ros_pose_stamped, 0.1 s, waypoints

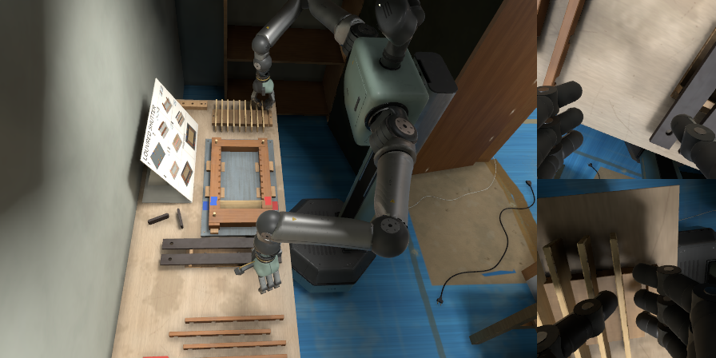R 392 -352 59, -10 0 -100, -100 2 10, 13, tips 0 -16 145, 23 14 147, 0 14 146, -23 14 146. L 454 504 136, 0 -1 -100, 36 -93 0, 72, tips 0 46 145, 23 -44 147, 0 -44 146, -23 -44 147. Base. Camera 565 969 1289, -11 -58 -81, -99 7 9
right_pose: {position: {x: 0.3919, y: -0.3523, z: 0.0593}, orientation: {x: 0.698, y: -0.715, z: -0.034, w: 0.034}}
right_gripper: {position: 0.0127}
right_thumb: {thumb_x: 0.0000, thumb_y: -0.0165, thumb_z: 0.1447}
right_index: {index_x: 0.0230, index_y: 0.0142, index_z: 0.1466}
right_middle: {middle_x: 0.0000, middle_y: 0.0139, middle_z: 0.1464}
right_ring: {ring_x: -0.0230, ring_y: 0.0142, ring_z: 0.1464}
left_pose: {position: {x: 0.4540, y: 0.5045, z: 0.1356}, orientation: {x: 0.983, y: 0.185, z: -0.002, w: 0.003}}
left_gripper: {position: 0.0723}
left_thumb: {thumb_x: 0.0000, thumb_y: 0.0464, thumb_z: 0.1448}
left_index: {index_x: 0.0230, index_y: -0.0439, index_z: 0.1467}
left_middle: {middle_x: 0.0000, middle_y: -0.0435, middle_z: 0.1465}
left_ring: {ring_x: -0.0230, ring_y: -0.0442, ring_z: 0.1467}
base: {forward: 0.0000, left: 0.0000, turn_left: 0.000}

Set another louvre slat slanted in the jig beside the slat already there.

right_pose: {position: {x: 0.3935, y: -0.3532, z: 0.0515}, orientation: {x: 0.698, y: -0.714, z: -0.034, w: 0.034}}
right_gripper: {position: 0.0130}
right_thumb: {thumb_x: 0.0000, thumb_y: -0.0166, thumb_z: 0.1447}
right_index: {index_x: 0.0230, index_y: 0.0144, index_z: 0.1467}
right_middle: {middle_x: 0.0000, middle_y: 0.0136, middle_z: 0.1458}
right_ring: {ring_x: -0.0230, ring_y: 0.0134, ring_z: 0.1459}
left_pose: {position: {x: 0.4540, y: 0.5050, z: 0.1353}, orientation: {x: 0.984, y: 0.179, z: 0.000, w: 0.005}}
left_gripper: {position: 0.0732}
left_thumb: {thumb_x: 0.0000, thumb_y: 0.0469, thumb_z: 0.1448}
left_index: {index_x: 0.0230, index_y: -0.0446, index_z: 0.1466}
left_middle: {middle_x: 0.0000, middle_y: -0.0439, middle_z: 0.1465}
left_ring: {ring_x: -0.0230, ring_y: -0.0453, ring_z: 0.1466}
base: {forward: -0.0006, left: 0.0001, turn_left: -0.001}
